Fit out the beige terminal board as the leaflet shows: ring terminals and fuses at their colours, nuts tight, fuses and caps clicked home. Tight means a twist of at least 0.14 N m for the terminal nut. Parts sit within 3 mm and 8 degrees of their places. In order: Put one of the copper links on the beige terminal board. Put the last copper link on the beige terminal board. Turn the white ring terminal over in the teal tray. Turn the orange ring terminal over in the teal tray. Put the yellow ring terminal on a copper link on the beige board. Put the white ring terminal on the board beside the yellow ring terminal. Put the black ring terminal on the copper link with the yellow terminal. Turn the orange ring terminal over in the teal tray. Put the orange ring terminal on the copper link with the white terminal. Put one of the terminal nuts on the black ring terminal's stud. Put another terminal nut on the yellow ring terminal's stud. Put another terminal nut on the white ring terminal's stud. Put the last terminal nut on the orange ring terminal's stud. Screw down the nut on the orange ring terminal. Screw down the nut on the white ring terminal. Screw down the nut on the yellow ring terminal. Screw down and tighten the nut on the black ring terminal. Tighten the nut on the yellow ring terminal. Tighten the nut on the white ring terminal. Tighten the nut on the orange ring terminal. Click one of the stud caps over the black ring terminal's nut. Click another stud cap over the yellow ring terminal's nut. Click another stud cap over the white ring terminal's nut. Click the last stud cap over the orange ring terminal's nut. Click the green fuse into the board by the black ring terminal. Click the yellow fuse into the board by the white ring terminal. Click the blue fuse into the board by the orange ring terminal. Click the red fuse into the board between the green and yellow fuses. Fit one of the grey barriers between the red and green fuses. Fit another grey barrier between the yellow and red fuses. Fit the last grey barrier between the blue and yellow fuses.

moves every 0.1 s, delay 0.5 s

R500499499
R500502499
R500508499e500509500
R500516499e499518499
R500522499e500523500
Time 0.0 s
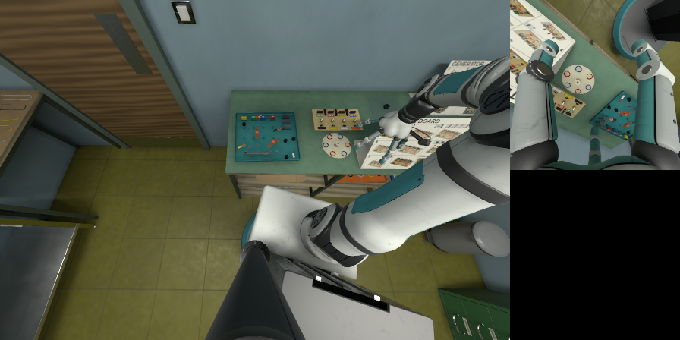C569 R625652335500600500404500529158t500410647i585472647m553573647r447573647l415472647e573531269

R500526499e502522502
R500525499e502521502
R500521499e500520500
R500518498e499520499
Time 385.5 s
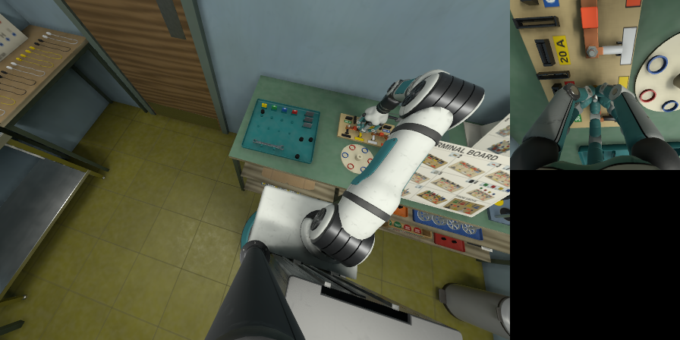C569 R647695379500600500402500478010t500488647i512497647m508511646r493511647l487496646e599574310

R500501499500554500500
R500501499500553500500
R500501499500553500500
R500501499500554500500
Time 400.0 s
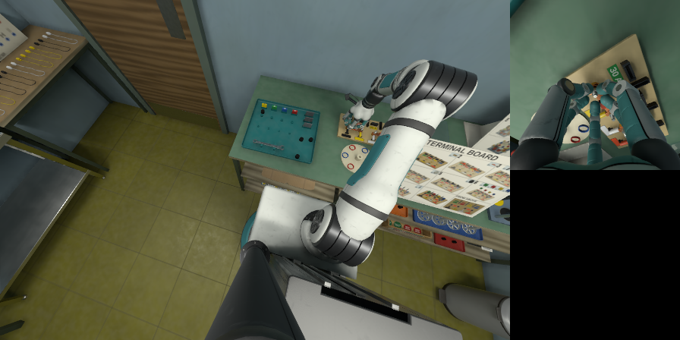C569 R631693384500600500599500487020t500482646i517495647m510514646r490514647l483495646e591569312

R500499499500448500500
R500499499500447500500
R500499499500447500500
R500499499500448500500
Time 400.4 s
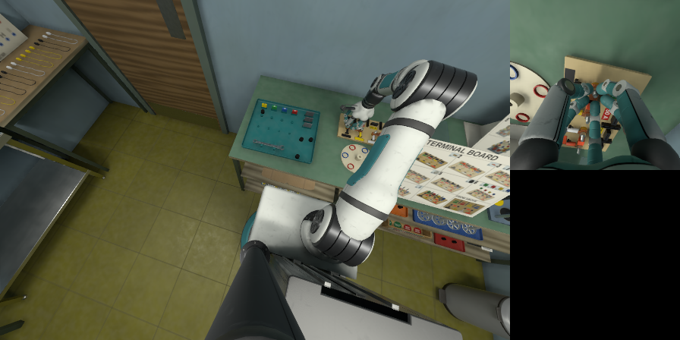C569 R631693384500600500579500561020t500482646i517495647m510514646r490514647l483495646e591569312

R500499499500448500500
R500499499500447500500
R500499499500447500500
R500499499500448500500
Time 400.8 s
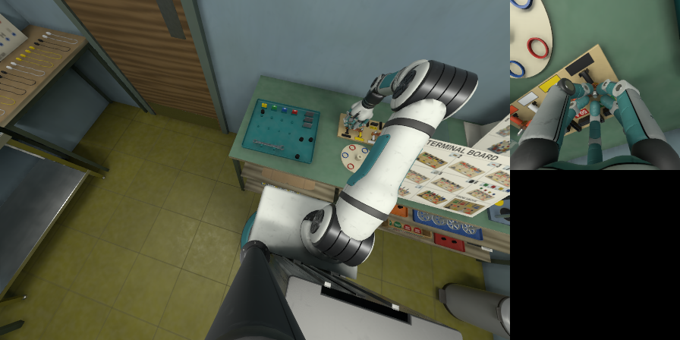C569 R631693384500600500513500599020t500482646i517495647m510514646r490514647l483495646e591569312

R500499499500448500500
R500499499500448500500
R500499499501447500500
R500499499501447500500
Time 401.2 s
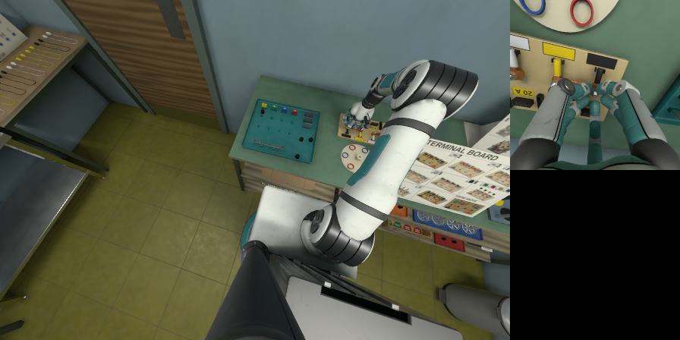C569 R631693384500600500439500579020t500482646i517495647m510514646r490514647l483495646e591569312

R500499499500448500500
R500499499500448500500
R500502499500461500500
R500505499500482500500
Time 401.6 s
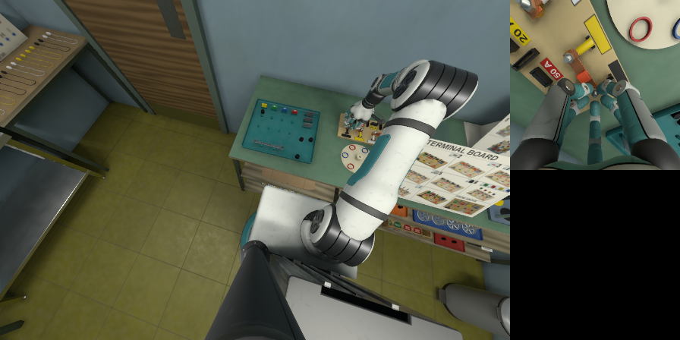C569 R631693384500600500401500514020t500482646i517495647m510514646r490514647l483495646e591569312

R500505499
R500502499
hold
hold
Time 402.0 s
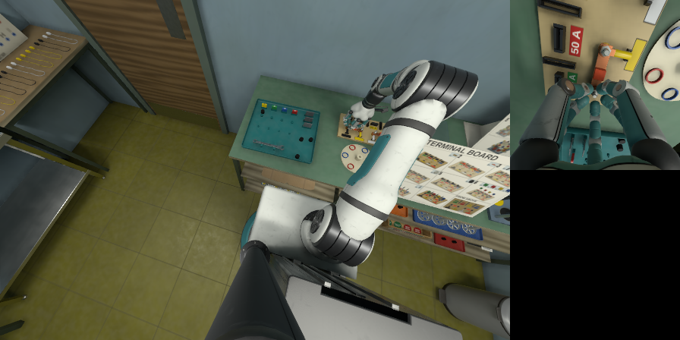C569 R631693384499600500420500440020t500482646i517495647m510514646r490514647l483495646e591569312

Rt500501500i498501500m499499500r501498500l502500500
Rt500504500i495501500m497496500r503496500l504501500
Rl504501500
Rt500504501i495502500m497496500r503496500l505502500
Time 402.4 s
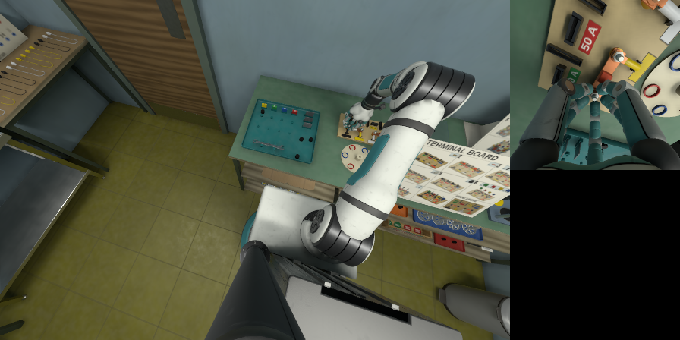C569 R631695384499600500431500428020t500482646i516495647m510514646r490514647l483495646e591570312

Rt500504501i499501500m497496500r503496500l505502500
Rt500503500m497496500r500499500l503501500
Rt500502498i495502497m498497497r503497497l503501497
Rm498497497l503501497
R500500499500505500500
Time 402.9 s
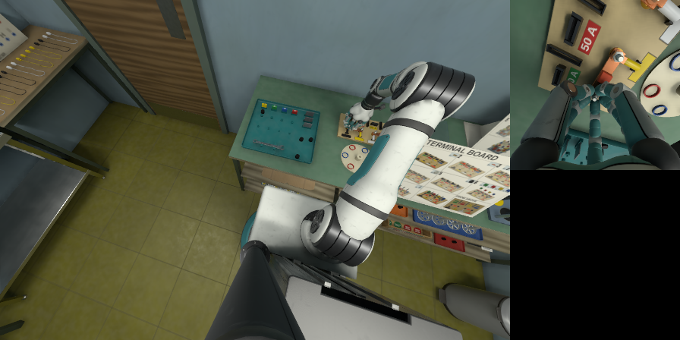C569 R631695384499600500430500428012t500486646i513496647m508511647r492511647l486496647e591570312

R500500499500524500500i496501498
R500500499500542500500
R500499499500551500500
R500499499500552500500
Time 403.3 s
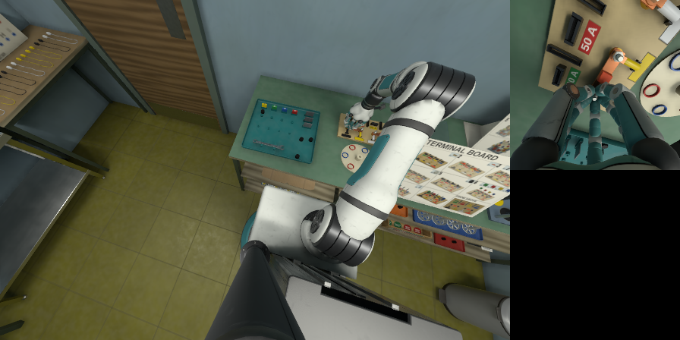C569 R631694384499600500430500428010t500487647i512496647m507510647r492510647l488496647e591570312

R500500499500552500500r501497499l503499499
R500500499500553500500
R500500499500553500500
R500500499500552500500
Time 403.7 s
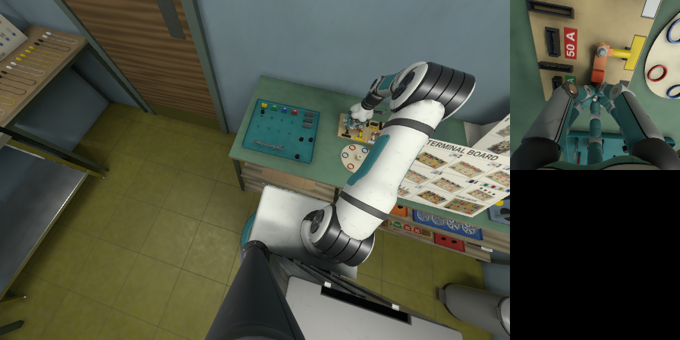C569 R631695384499600500407500463010t500487646i512496647m508510647r493511646l487497646e592570312

R500500499500552500500
R500500499500553500500
R500500499500553500500
R500500499500553500500i497503498m497498498
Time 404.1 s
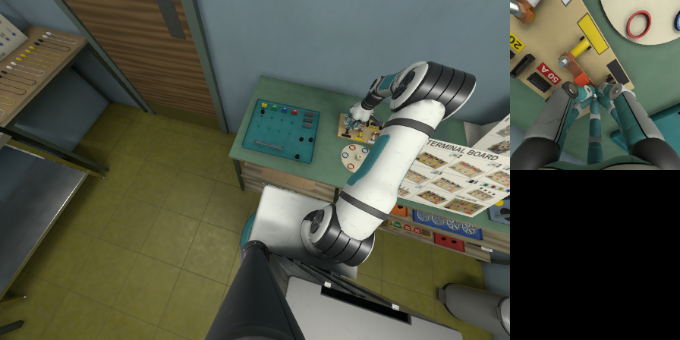C569 R631694384500600501408500540009t500487646i512495647m508510646r493510646l488496646e591570312

R501500499500552500500
R501500499500552500500
R500499498500553500500
R500499498500553500500
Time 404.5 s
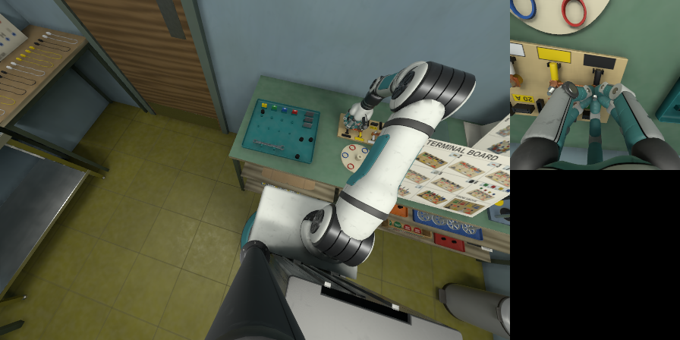C569 R630694384500600501463500593009t500487646i512495647m508510646r493510646l488496646e591570312

R500500499500552500500i496501498m498498499l502501499
R500500499500552500500
R500500499500553500500
R500500499500553500500
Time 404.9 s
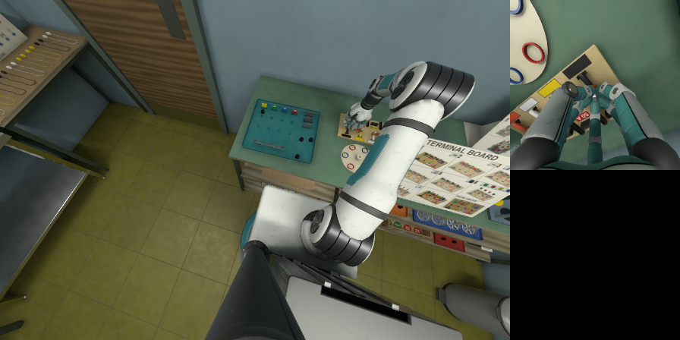C569 R631695384501600500539500592009t500487646i512496647m507510646r493510646l488496646e591570313

R500500498500553500500
R500500498500552500500
R500500499501552500500
R500500499501553500500
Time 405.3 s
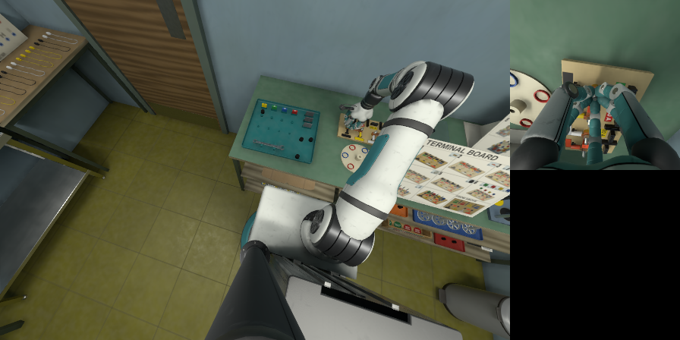C569 R630694384501600499593500537009t500487646i511496646m507510646r493510646l488496646e591570313

R500500499500553500500
R500500499500552500500
R500500499500552500500
R500500499500553500500
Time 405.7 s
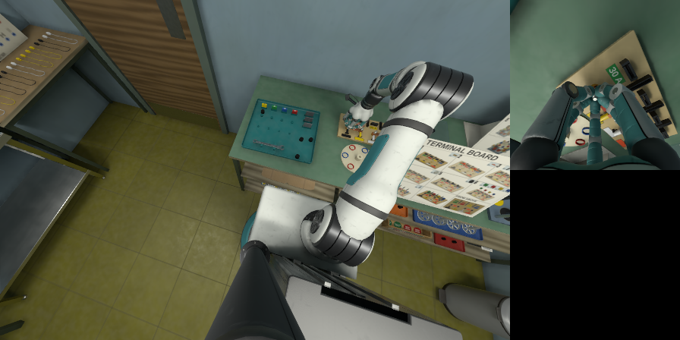C569 R631694384500600499592500461009t500487646i511496646m507509646r493510646l488497646e591571313

R500500499500552500500
R500500499500537500500
R500500499501516500500
hold
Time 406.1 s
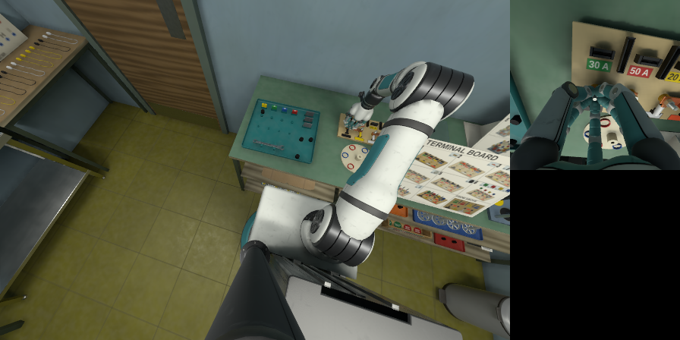C569 R631694384500600499538500407008t500487646i511496646m507509646r493510646l488497646e591571313

R500500499500500500500
Rl502500499
Rm499499499
R500497499t500501500i499501500r501499500l501500500
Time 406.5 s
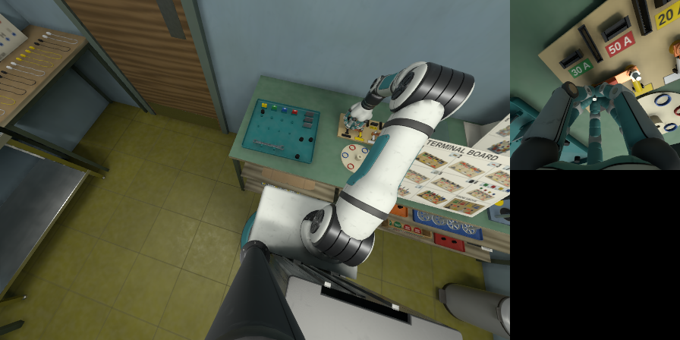C569 R631695384499600500477500403008t500487646i511496646m507509646r493510646l488497646e592571313

R500494499t500499500i501500500m500501500r500501500l499500500
R500494500500484500500m501501500r499501500
R500496500500463500500t500495500i505498500m503504500r497504500l496499500
R500498499500450500500m503504500r497504500l496499500
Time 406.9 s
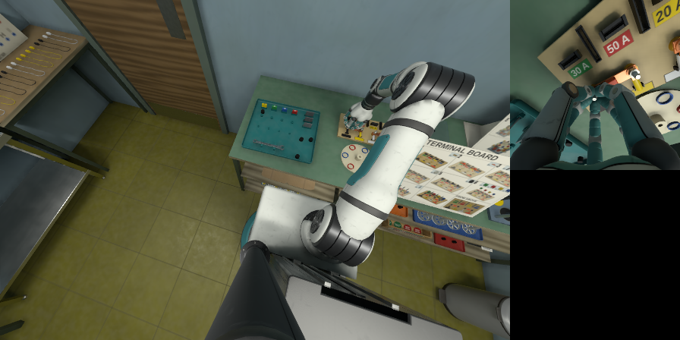C569 R631694384499600500475500403008t500487646i511496646m507509646r493510646l488496646e592571312

R500499499500448500500i504499500
R500499499501448500500
R500499499501447500500
R500499499500447500500i501500500
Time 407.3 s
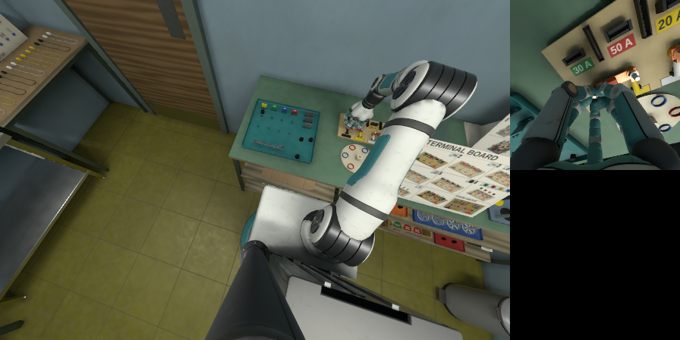C569 R631693384499600500492500400011t500486646i512496647m508510646r492511647l487496646e591570312

R500499499500448500500l499499500
R500499499500448500500
R500499499500448500500
R500499499500447500500
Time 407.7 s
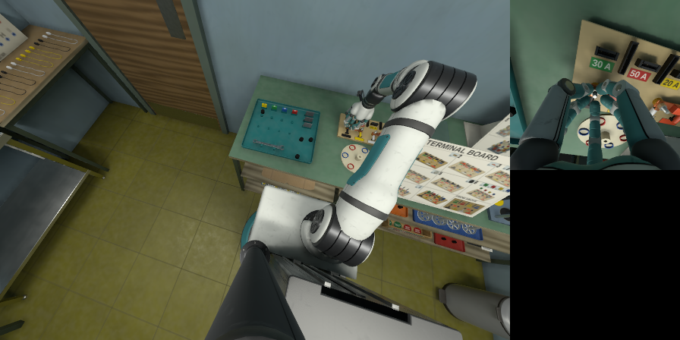C569 R631693384500600500564500423019t500482646i516494647m510514646r490514647l484495646e591570312

R500499499500447500500
R500499499500448500500
R500499499500448500500
R500499499500447500500
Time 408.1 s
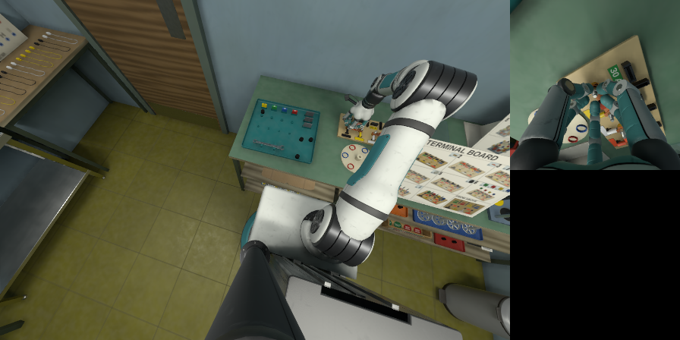C569 R631693384500600500600500491019t500482646i517494647m510514646r490514647l483494646e591569312

R500499499500447500500
R500499499500448500500
R500499499500448500500
R500499499500448500500
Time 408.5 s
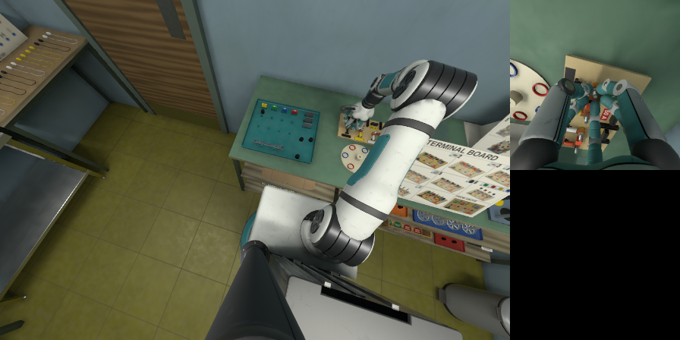C569 R631693384500600500577500564019t500482646i517494647m510514646r490514647l483494646e591569312

R500499499500447500500
R500499499500447500500
R500499499500448500500
R500499499500448500500
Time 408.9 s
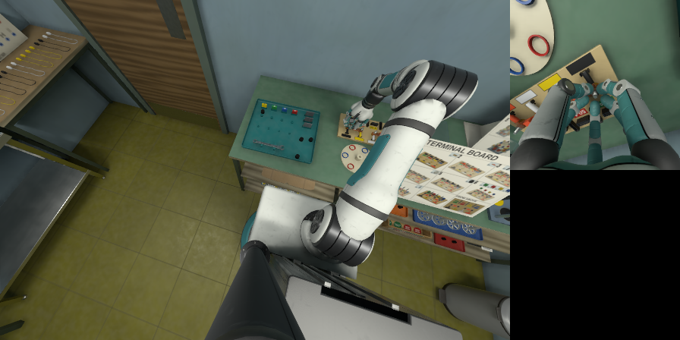C569 R631693384500600500510500600019t500482646i517494647m510514646r490514647l483494646e591569312

R500499499500447500500
R500500499500447500500
R500500499501448500500
R500499499501448500500
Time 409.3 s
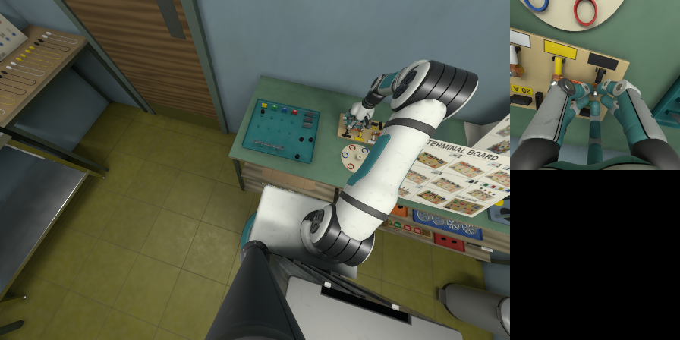C569 R631693384500600500436500577019t500482646i517494647m510514646r490514647l483494646e591569312

R500498499500448500500
R500499499500447500500
R500501499500455500500
R500504499500476500500
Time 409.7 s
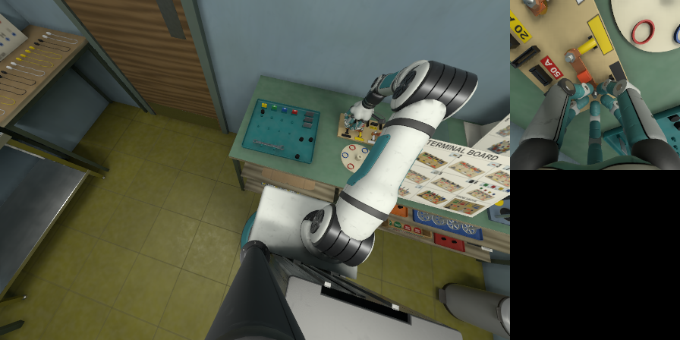C569 R631693384500600500400500510020t500482646i517494647m510514646r490514647l483494646e591569312

R500506499500493500500
hold
R500500499
hold
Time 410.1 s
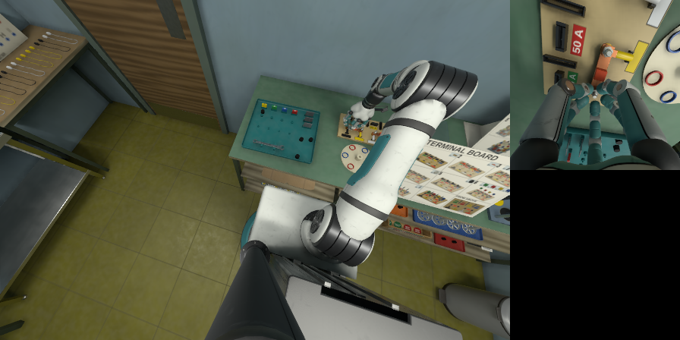C569 R631693384499600500422500438020t500482646i517494647m510514646r490514647l483494646e591569312

Ri502499501
Rt500502500i499500501m499498500r502498500l502501500
Rt500504500i497501501m497497500r503496500l504501500
Rr503496500
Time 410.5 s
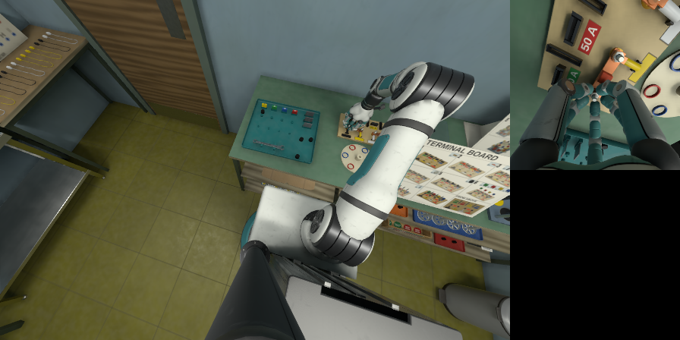C569 R631695384499600500431499428020t500482646i516495646m510514646r490514647l483494646e592571312

Rt500504500i495502500m497496500r503495499l504502500
Rt500504500i495502499m497496500r503495499l504502500
Rt500499500i499500499m497496500r500499499l504502500
Rt500502499i496501498m498497498r503496498l503501498
hold
R500500499501508500500r503497498
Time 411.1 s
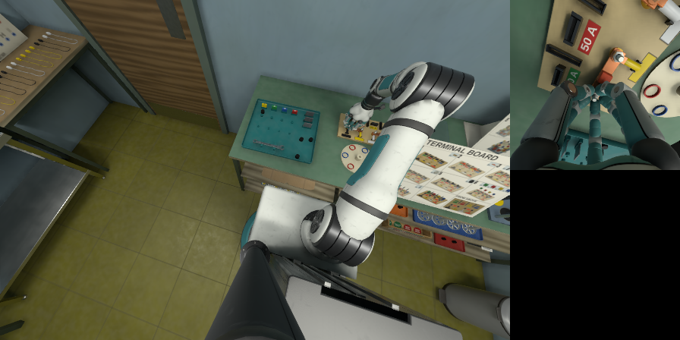C569 R631695384499600500430499428012t500486646i513496647m508511647r492511647l486495646e592571312

R500500499501528500500
R500500499500545500500
R500500499499551500500l502500499
R500500499500552500500
R500500499500553500500
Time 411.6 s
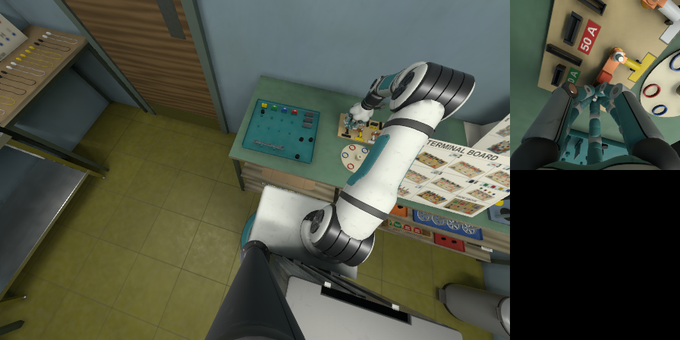C569 R631695384499600500430499428010t500486647i512496647m507510647r492510647l487496647e592571312

R500499499500553500500
R500500499500552500500
R500500499500552500500
R500500499500553500500i497503498r501496498l502499499
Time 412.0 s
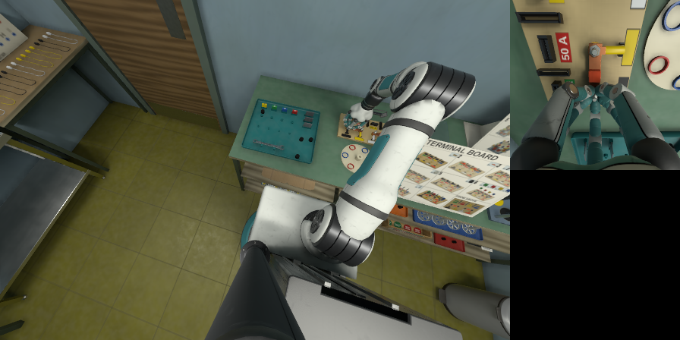C569 R631695384500600500403500476010t500487646i512496647m507510647r493510647l487496646e592570312

R500500499500553500500
R500500499500553500500
R501499499500553500500
R501499499500552500500
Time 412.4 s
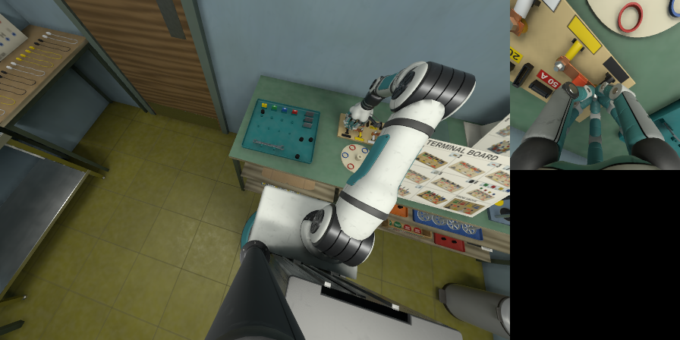C569 R631695384500600501414500552010t500487646i512496647m507510647r493510647l488496646e591570312

R500500499500552500500
R500500498500553500500
R500500498500553500500
R500500499500552500500
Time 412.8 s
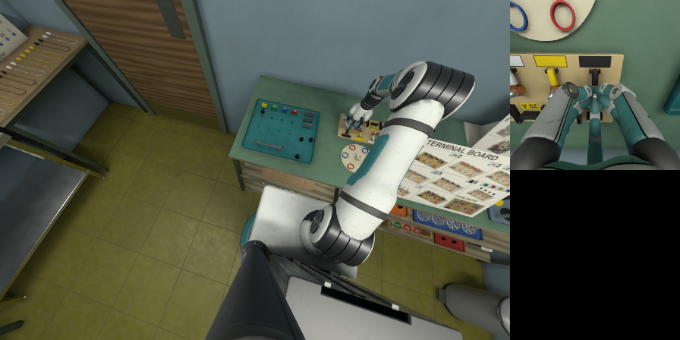C569 R630695384501600500476500597009t500487646i512496647m507510647r493510647l488496646e591570313

R500500499500552500500
R500500498500553500500
R500500498501553500500
R500500498500552500500
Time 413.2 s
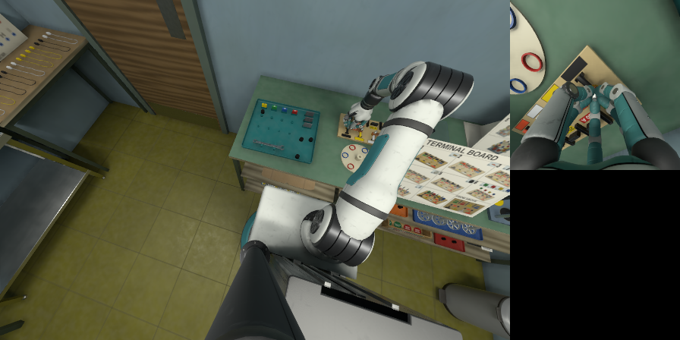C569 R630695384501600499552500586009t500487646i512497647m507510646r493510647l488496646e591570313

R500500499500552500500i497501498m497498498l502501499
R500500499500553500500
R500499498500553500500
R500499499500553500500
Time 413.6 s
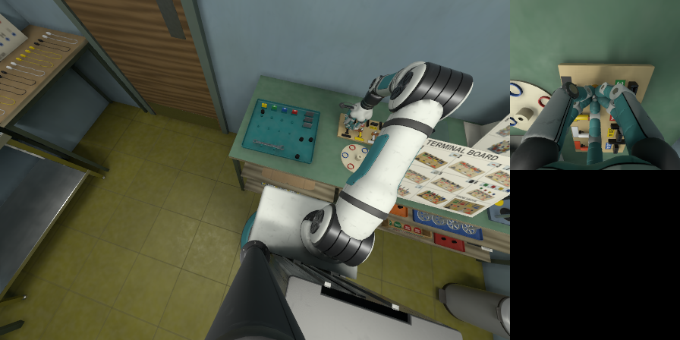C569 R631695384500600499597500524009t500487646i512497647m507510647r493510647l488495646e591571313

R500500499500552500500i498501499m499498499r501498499
R500500499500552500500
R500500499500553500500t500501499r502498498
R500500499500550500500
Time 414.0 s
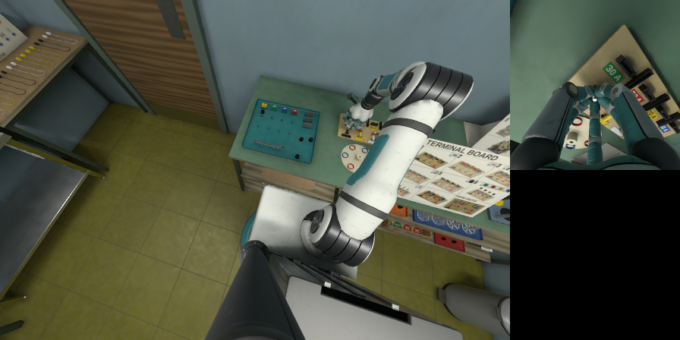C569 R631695384500600499586500449009t500487646i512496646m507510646r493510646l488496646e591571313

R500500499500533500500
Rr502498499
R500500499500502499500
hold
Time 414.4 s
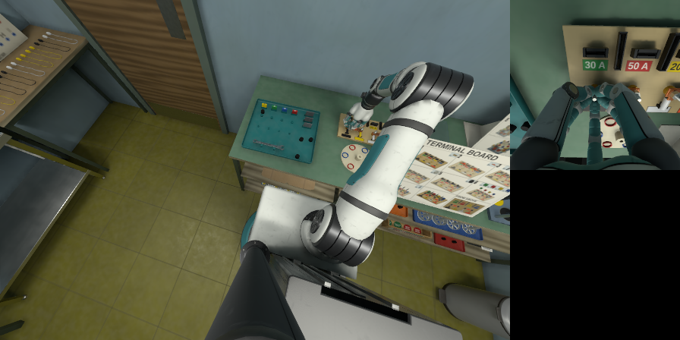C569 R631695384499600499525500403008t500487646i511496646m507509646r493509646l488496646e592571313

hold
R500496499m499499499r501498499
R500493499501496500500t500501500i499501500r500499500l501500500
R500494500501478500500t500499500i502499500m501502500r498502500l498500500
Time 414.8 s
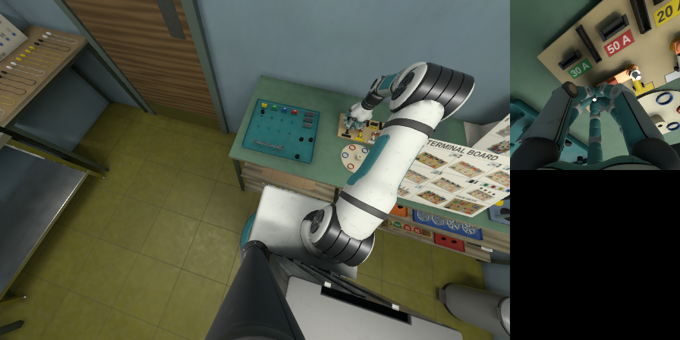C569 R631695384499600500476499403008t500487646i511496646m507509646r493510646l488496645e592571313

R500497499500458500500t500495500i505498500m503505500r497505500l495499500
R500499499500448500500r497505500l495499500
R500499499500447500500m502504501l496499501
R500499499500447500500t500499501i502500501
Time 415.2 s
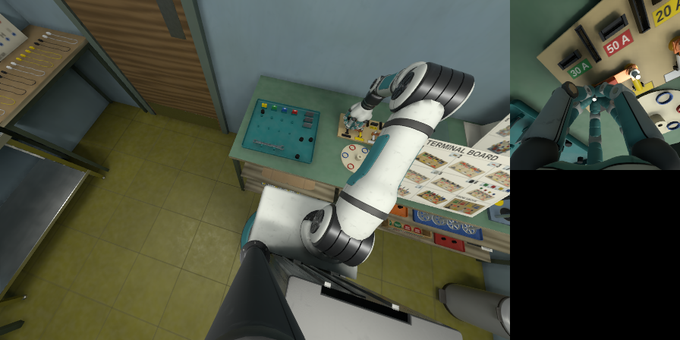C569 R631694384500600499475499403008t500487646i511496646m507509646r493509646l488496645e591570312

R500499499500447500500m501501501
R500500499500447500500i501500500
R500499499500447500500
R500499499500447500500
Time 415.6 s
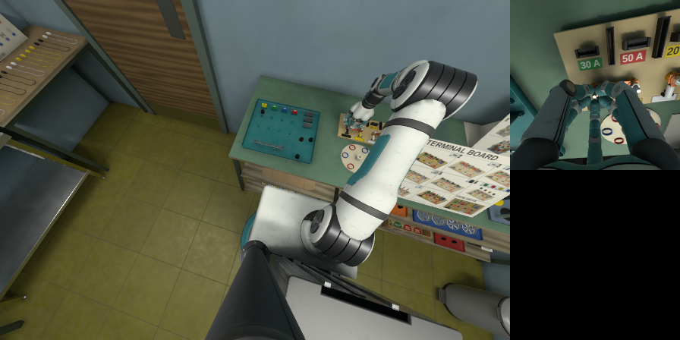C569 R631693384500600500527500404016t500483646i515495646m509513646r491513646l485495645e591570312

R500499499500447500500
R500499499500447500500
R500499499500447500500
R500499499500448500500
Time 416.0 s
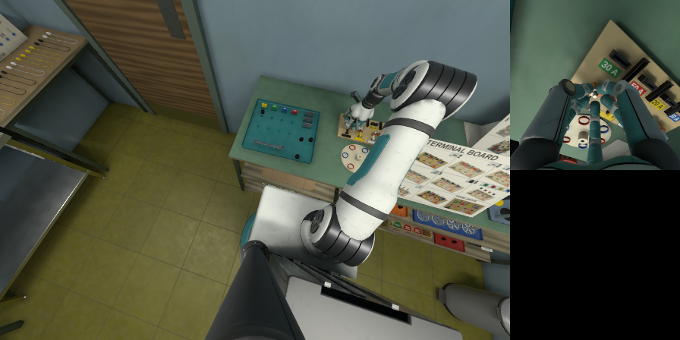C569 R631693384500600500587500451020t500482647i517495647m510515647r490514646l483495646e591570312

R500499499500448500500
R500499500500447500500
R500499499500447500500
R500499499500447500500
